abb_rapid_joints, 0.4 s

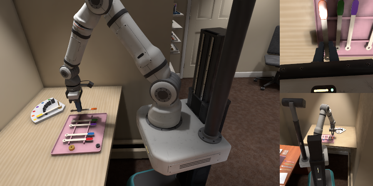R joints 32 32 118 0 31 155, 450 -248 74, 0 0 -100, 12 99 0, 11. Torso joints 484. Base. Camera 303 566 615, -20 -84 -51, -97 24 -2
MoveAbsJ [32.5,31.5,117.7,-0.1,30.9,154.7], vmax, fine, tool0;
g_MoveTo 11.0;
Set_torso [484.3];
Set_base [0.0,0.0,0.0];

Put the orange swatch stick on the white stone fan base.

MoveAbsJ [32.6,33.4,109.6,0.1,37.4,114.4], vmax, fine, tool0;
g_MoveTo 0.0;
